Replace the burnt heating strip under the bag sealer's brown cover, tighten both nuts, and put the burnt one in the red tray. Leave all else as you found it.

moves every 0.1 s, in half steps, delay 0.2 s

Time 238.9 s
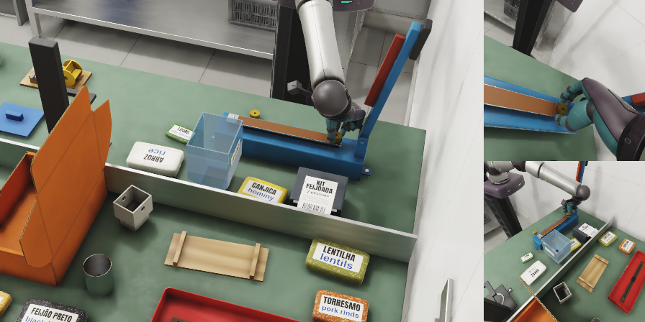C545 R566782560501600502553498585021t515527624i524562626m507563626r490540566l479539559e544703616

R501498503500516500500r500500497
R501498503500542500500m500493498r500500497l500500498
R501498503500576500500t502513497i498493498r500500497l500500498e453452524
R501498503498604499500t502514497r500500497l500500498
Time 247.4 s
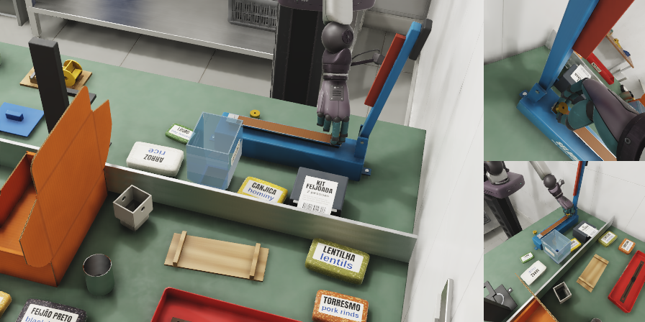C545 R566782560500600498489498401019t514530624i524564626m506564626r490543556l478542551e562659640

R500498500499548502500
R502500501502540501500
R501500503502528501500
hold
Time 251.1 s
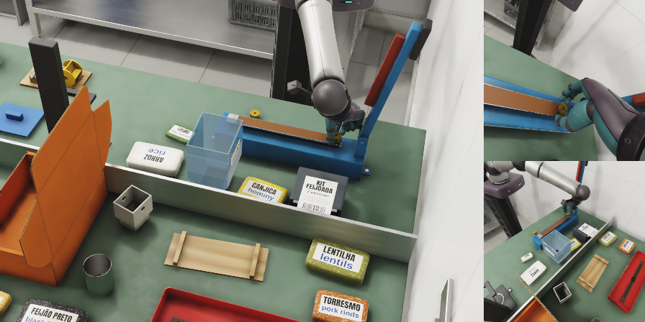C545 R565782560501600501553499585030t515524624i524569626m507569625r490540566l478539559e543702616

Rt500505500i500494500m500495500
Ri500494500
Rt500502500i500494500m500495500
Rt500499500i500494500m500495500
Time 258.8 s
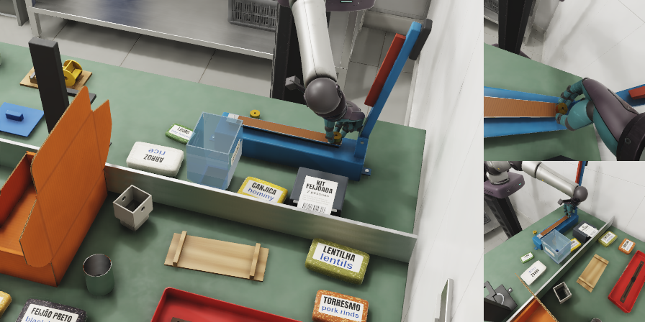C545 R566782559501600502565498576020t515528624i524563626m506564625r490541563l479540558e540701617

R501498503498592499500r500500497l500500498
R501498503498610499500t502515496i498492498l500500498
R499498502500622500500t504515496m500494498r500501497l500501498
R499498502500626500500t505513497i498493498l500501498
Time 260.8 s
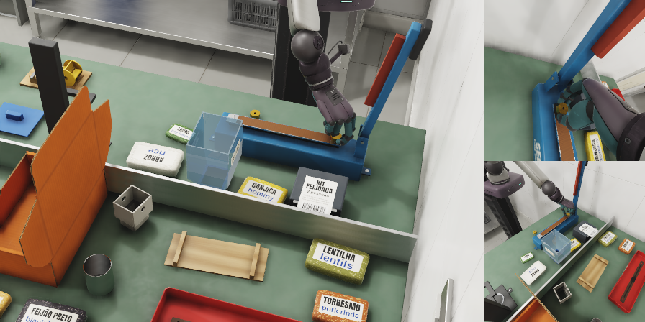C545 R566782560501600499565498424018t513529624i524561625m507564625r490543556l478542551e530667639

R499498502500542500500
R496498502500534500500t510519494
hold
R496498502
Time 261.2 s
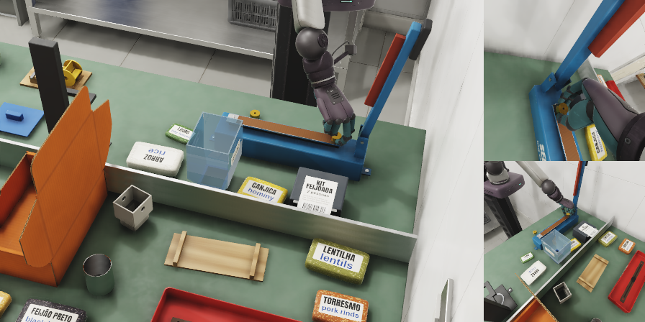C545 R566782560501600499550498414019t513529624i524561625m507564625r490543556l478542551e534665640

Rt503517495m499489495
hold
hold
R494498501499514502500t502516495
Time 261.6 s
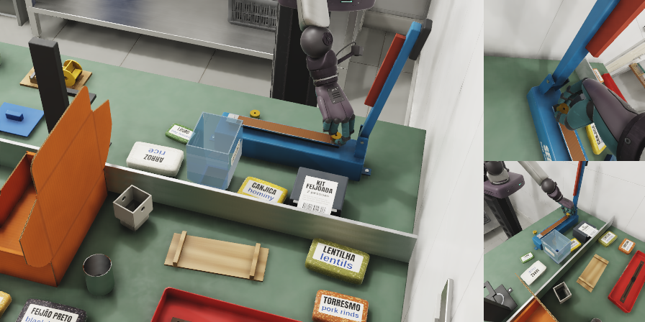C545 R566782560501600499545498411017t519530624i524560625m506564625r490543556l478542551e534664640

R494498501499528502500
R494498501499540502500
R494498501500544500500
R493498500500534500500
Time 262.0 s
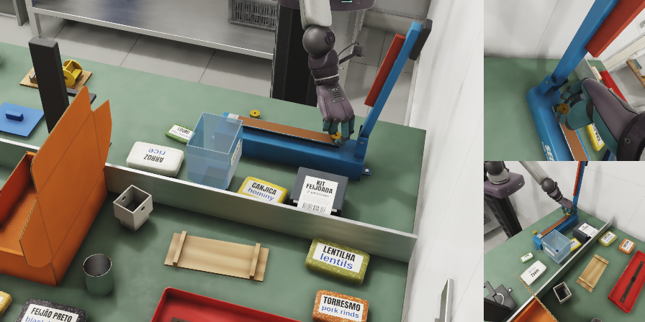C545 R566782560501600499536498407017t517530624i524560625m506565625r490543556l478542551e538663640

Rt500515496i499494498m499487495
hold
Rt498513496
R490498501499504502500
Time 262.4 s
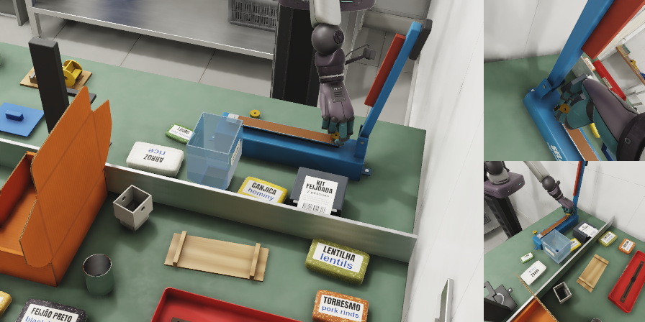C545 R567782560501600499523498403014t519532624i524558625m506565625r490543556l478542551e543662640

hold
Rt497514496
hold
Rt498510497i499497499m500490496
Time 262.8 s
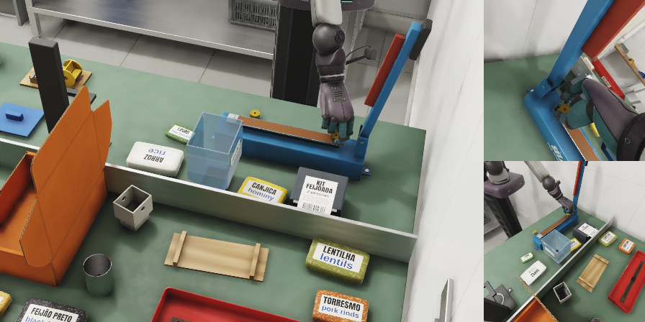C545 R567782560500600498522498402014t519532624i524557625m506565626r490543556l478542551e544661640

Rt500504499i500499500m500496499
Rt500499500i500501500m500501500
Rt500497500i500503500m499503500
Rt500495500i500505500m499505500
Rt497488500i501515500m500511499r500500503l501498502
Rt496488499i500515499m500507499r500499504l500499503
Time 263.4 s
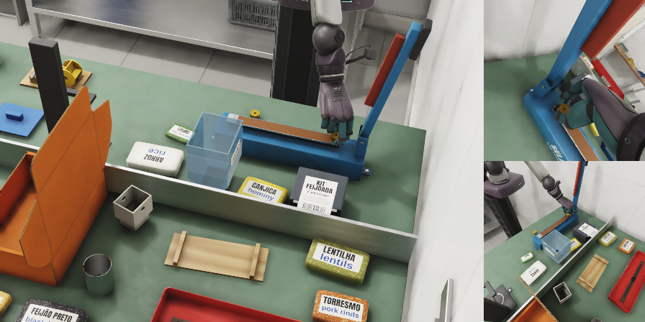C545 R566782560500600498521498402021t519529624i525562625m506568626r490543556l478542551e544661640

Rt496493500i499511500m500503500r500498507l501498506
Rt498499500i499502500m500499500
Rr500500503l500500503
R501496503r500500502l500500502
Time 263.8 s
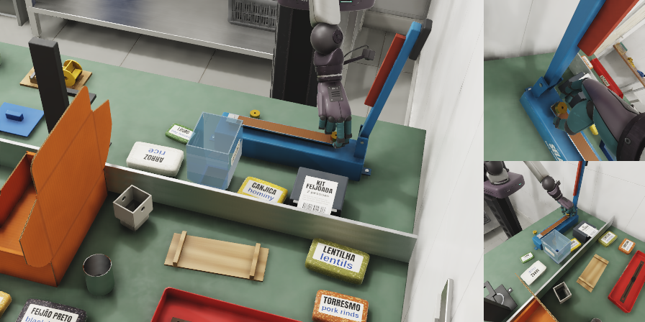C545 R565782559500600498521498402043t516518624i524577625m506575625r490541562l478540556e544661640

R501478503497498501500r500500502l500500502
R496458507493494503500
R476448525486488510500
R453450548478482514500r500499501
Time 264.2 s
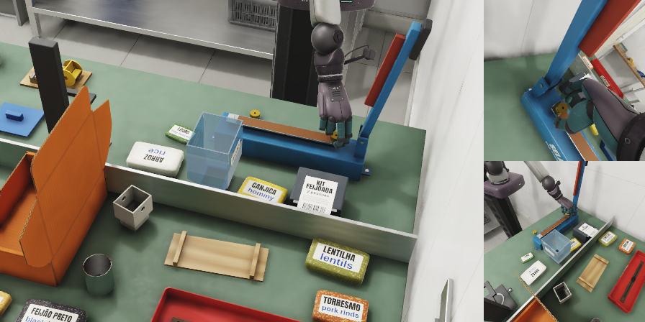C545 R566781559500600498521498402041t515519624i524575625m506575625r490541565l478539559e544660641

R424464574474476521500
R404476589473472525500
R393486599478470526500
R388492603483470525500
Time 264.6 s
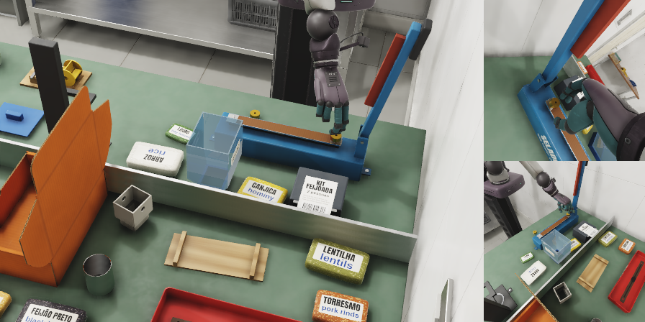C545 R558774566493599488530490405041t515519624i524575625m506575625r490540566l478539559e526658652

R385496603493470522500
R382498604502470518500
R382500604511470512500
R382504604518470505500
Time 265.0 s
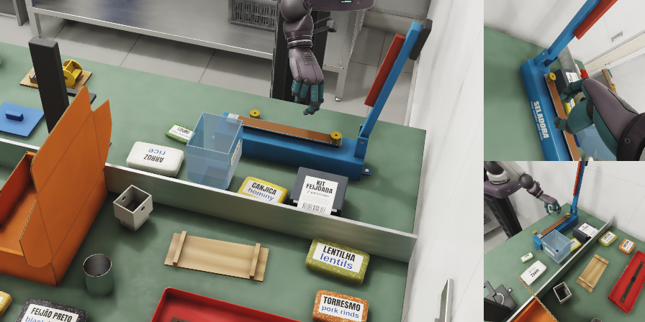C545 R541773581483596477547488412041t515519624i524575625m506575625r490540566l478539559e508659669

R388526596525470495500
R398554583528470487500
R425588558529470478500
R453612534528472476500e418608479
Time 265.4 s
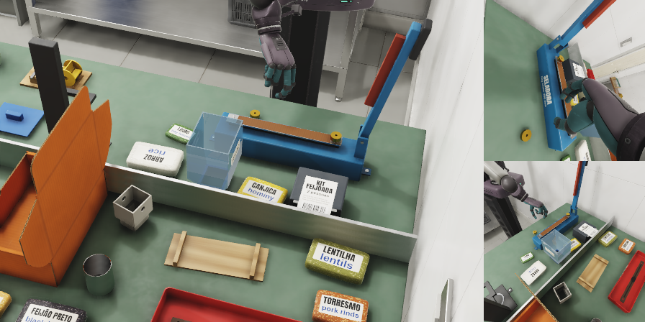C545 R524775596483597483560496420041t515519624i524575625m506575625r490540566l478539559e497663685

R477612516523476477500e432606457
R491596506518482481500
R498562503
R501534503
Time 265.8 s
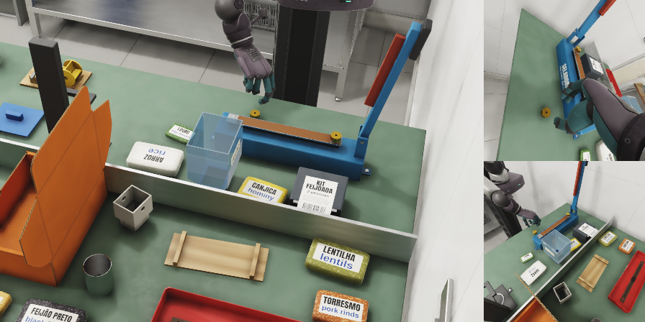C545 R517790602497600495571499429041t515519624i524575625m506575625r490540566l478539559e485679682

hold
hold
hold
R502498501500500500500
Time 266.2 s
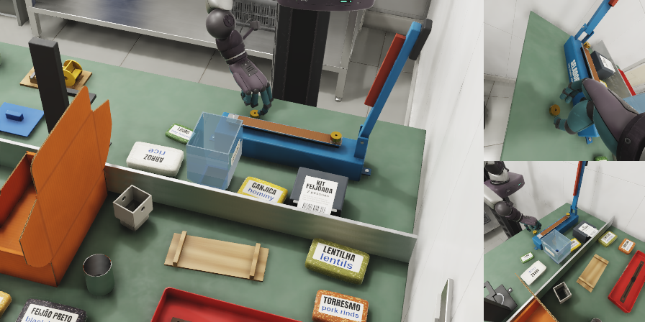C545 R517796602501600499573498432041t515519624i524575625m506575625r490540566l478539559e484683680

hold
R502500501t500503500i500497500m500497500
R503514502t500504500i499499500m500498500
R505530503t500503500i500497500m500497500
R505542503t500505499i500498500m500498499r500500499
R504542505t499500500m500499500r500501500
